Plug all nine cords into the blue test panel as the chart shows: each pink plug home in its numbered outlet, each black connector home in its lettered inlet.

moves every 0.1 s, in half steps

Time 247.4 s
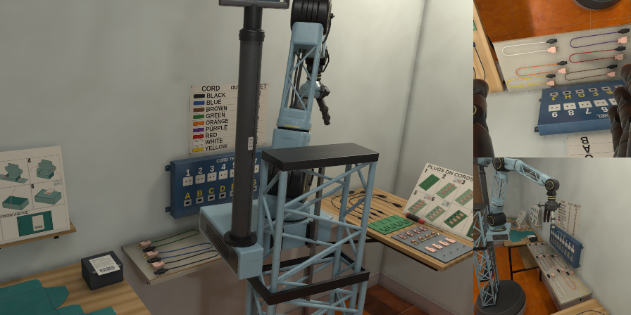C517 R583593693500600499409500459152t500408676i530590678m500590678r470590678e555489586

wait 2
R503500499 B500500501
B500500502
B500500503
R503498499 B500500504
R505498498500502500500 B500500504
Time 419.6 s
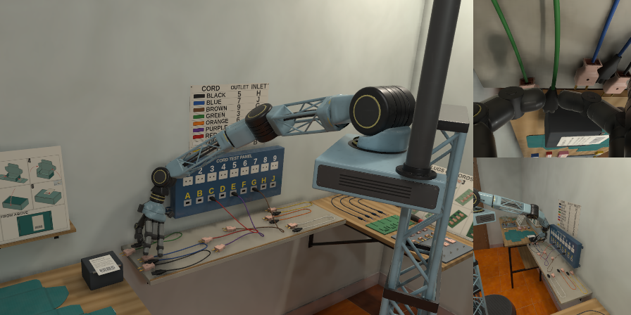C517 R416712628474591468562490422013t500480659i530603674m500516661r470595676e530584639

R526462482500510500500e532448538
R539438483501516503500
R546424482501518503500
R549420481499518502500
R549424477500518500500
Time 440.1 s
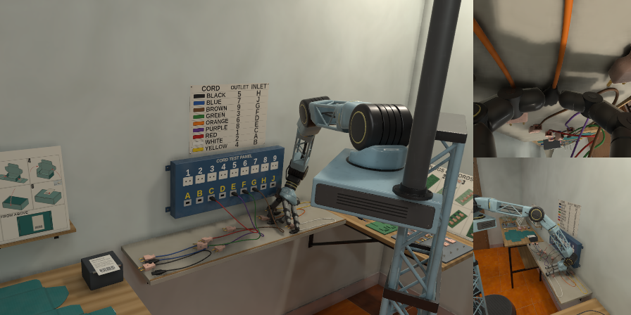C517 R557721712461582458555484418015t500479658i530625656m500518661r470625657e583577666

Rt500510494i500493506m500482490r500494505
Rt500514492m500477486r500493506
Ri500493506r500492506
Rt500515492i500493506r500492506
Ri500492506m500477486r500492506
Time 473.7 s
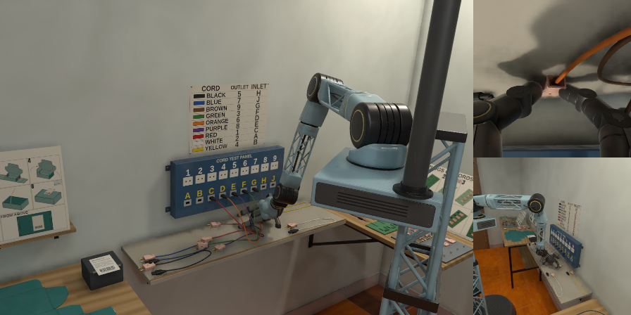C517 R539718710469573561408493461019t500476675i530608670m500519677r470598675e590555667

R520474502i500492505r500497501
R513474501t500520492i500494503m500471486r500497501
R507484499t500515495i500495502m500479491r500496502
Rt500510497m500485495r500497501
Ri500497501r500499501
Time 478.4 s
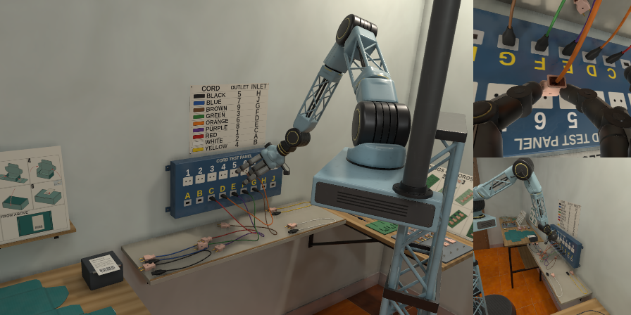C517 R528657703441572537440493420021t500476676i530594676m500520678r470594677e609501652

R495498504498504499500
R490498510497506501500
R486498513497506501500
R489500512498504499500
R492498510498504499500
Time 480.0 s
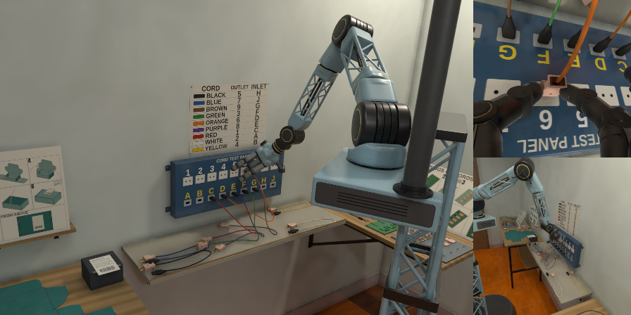C517 R524657708443573538437491423019t500477675i530594676m500519678r470594677e606501652

R491500513
R489502517
R490502515
R487502516
R486504517
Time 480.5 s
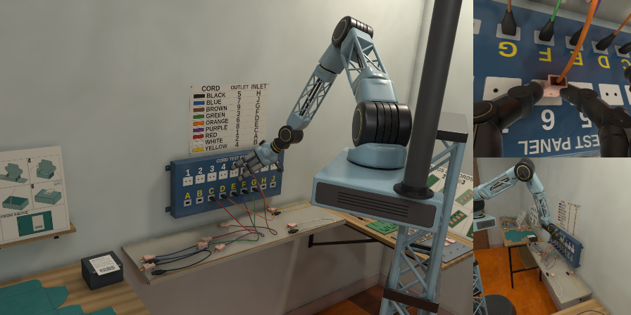C517 R523657710443573538437491423019t500477675i530594676m500520678r470594677e605503653

R486504517
R490502510
R491502509
R494500506
hold
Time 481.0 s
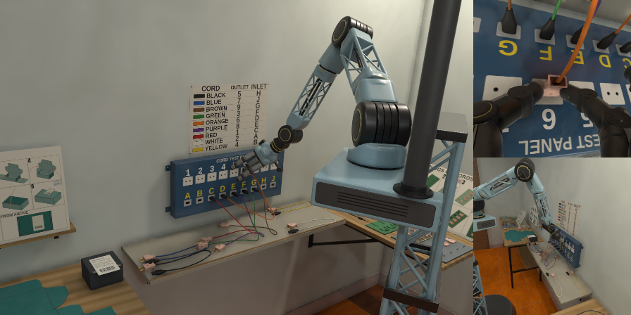C517 R523657710443573538437491423019t500477675i530594676m500520678r470594677e606503653

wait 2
R495502504t500516494m500474489
R497502501t500506498m500491497
Rt500499500m500500501
Rm500501500
Rt500499500
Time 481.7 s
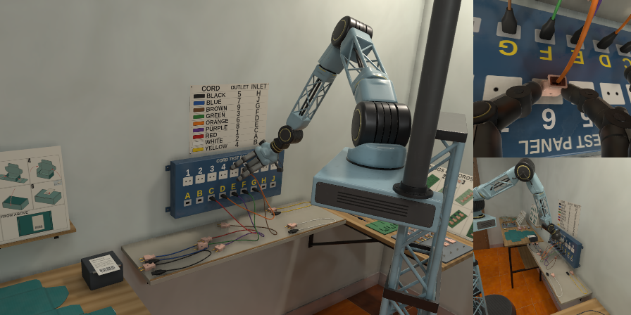C517 R523657710443573538437491423023t500475675i530594676m500522678r470594677e605503653

R497498501m500500499
R501478494t500497500i500502499m500502500r500502499e509482491
R510458482t500495500m500504500e518464480
R527450460i500504498r500504498e522448469
R537452441500498500500t500498500i500516492m500504500r500515492e524442461
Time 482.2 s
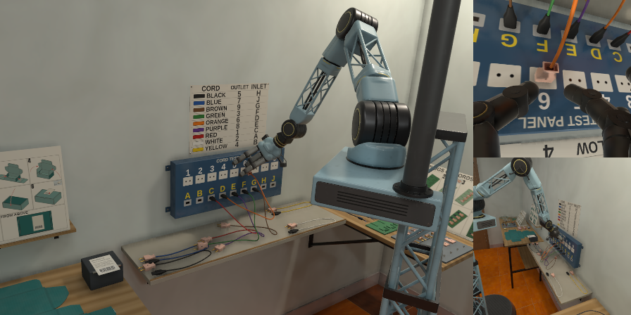C517 R526648705443573539436491423031t500471675i530597675m500525678r470597675e608495649

R531460423499492497500i500520489r500520489e524446461
R515472410498482495500i500525483m500498500r500526483
R490484407498472492500t500504500m500494500
R470494410499466490500t500508500m500490500
R459500413497464489500t500511500m500489500
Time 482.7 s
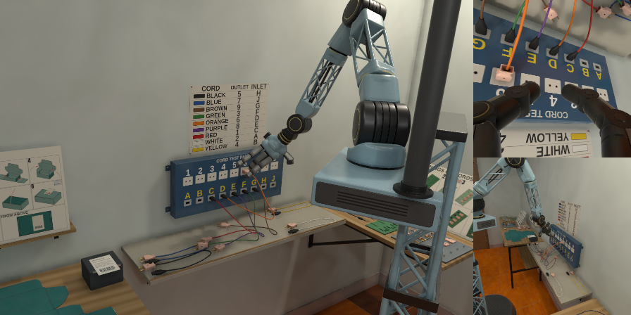C517 R525643681441577526454494411022t500475675i530624658m500520678r470623659e610484641

R456500414497464489500t500511500m500495500
R459500418497464489500t500504500m500495500e513506505
R456504423499462490500t500504500m500497500
R452512434499462490500t500501500m500496499
R446522445499464493500t500509497i500496503m500486494r500499501
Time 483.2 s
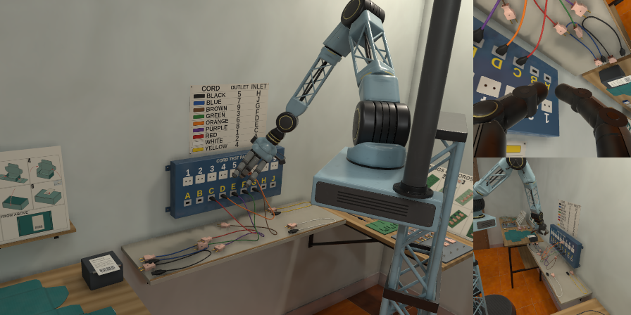C517 R513644660444583505486496401007t500483675i530624657m500513678r470623659e610486642

R441532458500464496500t500501500i500501500m500499500r500502498
R439540466502462496500t500503499i500500501m500495498r500501499
R439542473502462496500t500508497i500496503m500488495r500498502
R438542475502464496500t500498501i500499500m500502501r500502498
R437544474504464497500t500498502i500502498m500506503r500503497
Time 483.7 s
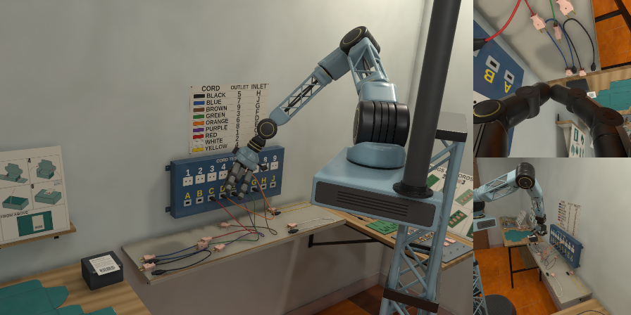C517 R497655652449585488520499402000t500486675i530618663m500507676r470621660e615512657

R435546473505464498500i500503497
R435550473505464498500r500504496
R437556477504466497500i500505496
R451570485503474499500i500505496
R464582491503482499500r500503497
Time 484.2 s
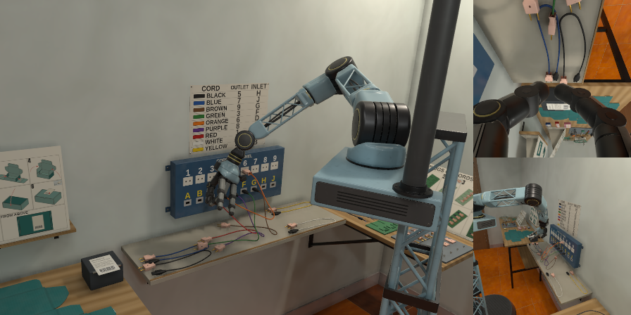C517 R482672646455586476549501413005t500484676i530621660m500512678r470622660e606540666

R482586499502490501500i500505496
R494586506
R501586510
R501588510t500499500m500502500r500503497
R500588509t500496500i500502498m500505500
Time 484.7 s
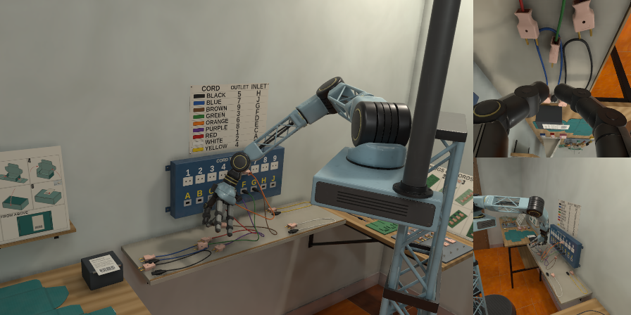C517 R480696647456586475552501414006t500484676i530623659m500513678r470620661e600560668

R500582509t500492500m500508500e485568498
R501566507t500491500m500509500r500503497e488554498
R502550505m500507500e488536498
R501526503i500503497r500503497e489518499
Rr500503497e496502500
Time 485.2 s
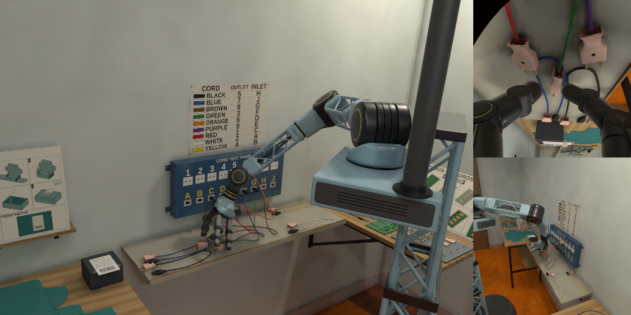C517 R480709649456586475551502414024t500475676i530623659m500523678r470618663e598573668

Rr500506494
R501500498
R499502497501500498500
R496510491499498497500
R491520484499496497500
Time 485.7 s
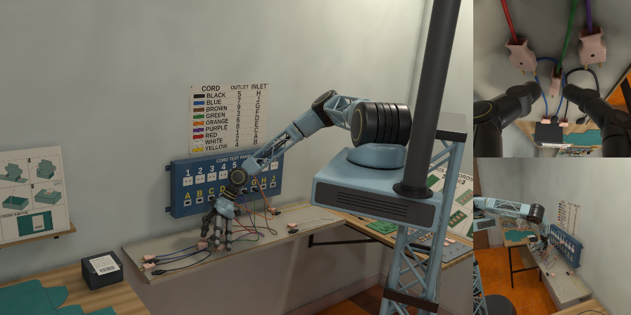C517 R480711647457587475552501415025t500475676i530622659m500523678r470619662e597573668

R492526482500496496500
R495526488
R498524495
R500522500
R500512500
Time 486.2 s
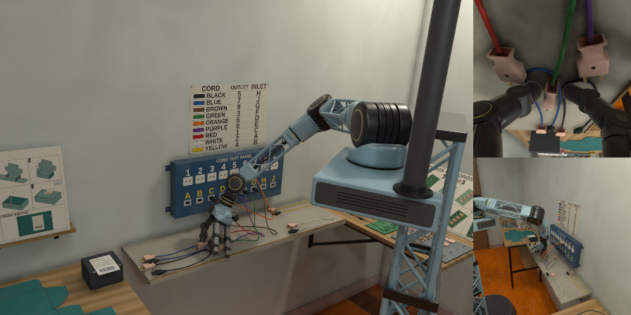C517 R479717645459587474553500415025t500475676i530622659m500523678r470619662e592577667

hold
hold
Rt500503500i500502498m500498500
Rt500506500m500495500
R500500500
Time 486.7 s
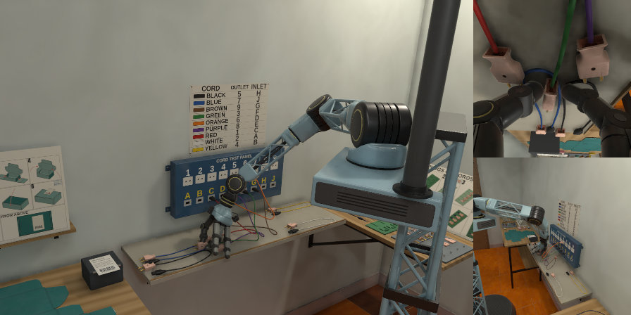C517 R479717645459588474553500415022t500477676i530622660m500522678r470619662e592577667

Rt500506500i500503497m500495500
Rt500506500m500495500
Rt500506500m500495500
Rt500506500m500495500
Rt500505498i500503497m500493497r500505495
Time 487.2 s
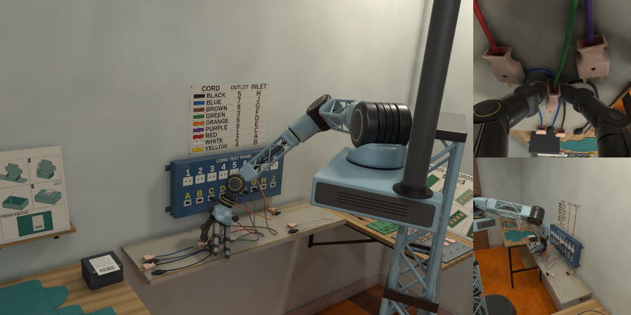C517 R479717645459587475553500415010t500484677i530621660m500517679r470619662e592577667

Rt500512494i500500499m500480491r500502498
Rt500520489i500496503m500468482r500498501
Rt500521489i500494505m500467482r500495504
Rt500522489i500494504m500466482r500495504
Rt500521490i500496503r500496502
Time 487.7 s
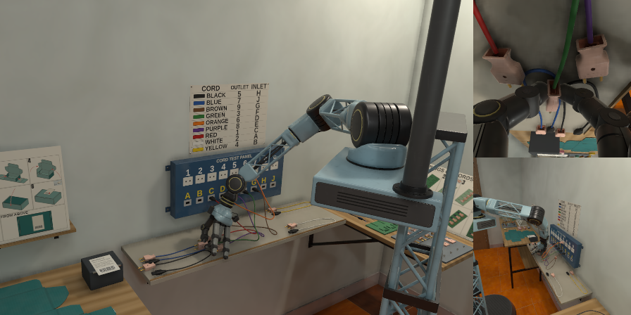C517 R479717645459588474553500415006t500486675i530613667m500515678r470611668e592577667

Ri500495503r500497502
Ri500493504
Ri500495504r500494504
R500496500i500492505r500496503
R501484498
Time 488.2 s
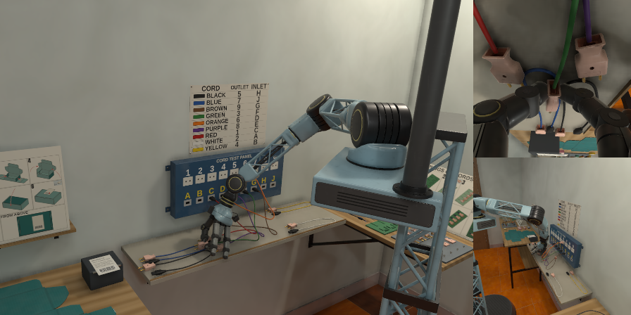C517 R479717645459588474553500415006t500486675i530611668m500515678r470606672e592577667

R503470495
R505466491i500493504r500502498e510476503
R504470493i500495503e512482502
R503482495e506490501
Ri500496502r500496502e502494501
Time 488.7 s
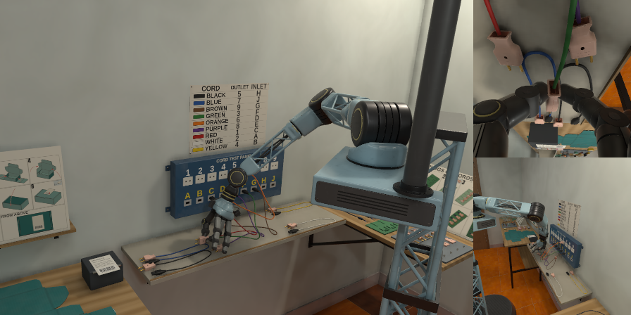C517 R480710644459588475553501415006t500486675i530601674m500515678r470607670e594571668

R501500498i500498501r500493504
hold
Ri500498500r500495503
hold
hold
Ri500497501r500499500
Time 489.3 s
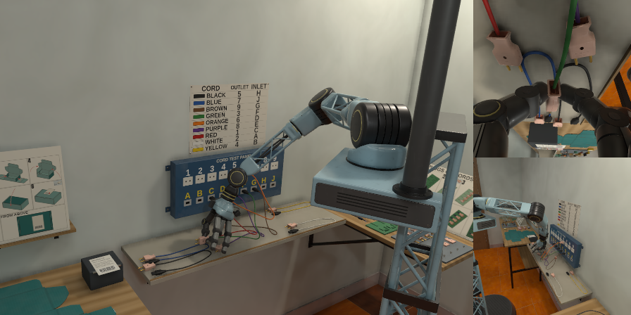C517 R480710643459587474553500415006t500486675i530597675m500515678r470599675e594571668

hold
R505486496498504499500
R512462491494514499500r500498501
R519436486489524499500
R528418479488532498500
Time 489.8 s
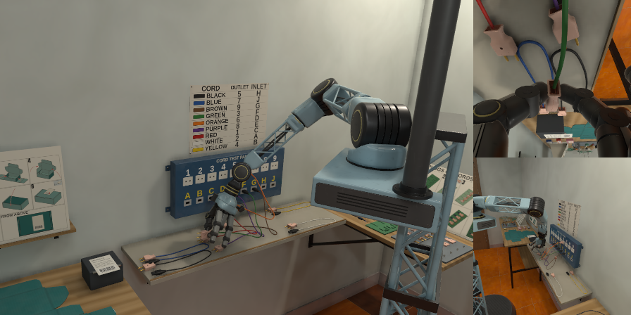C517 R483700641456586476542495409006t500486675i530595676m500515678r470597676e595561668

R530412478486534497500
R527412476485534498500
R526420482485534498500
R524430490485534498500
R520440497484534500500
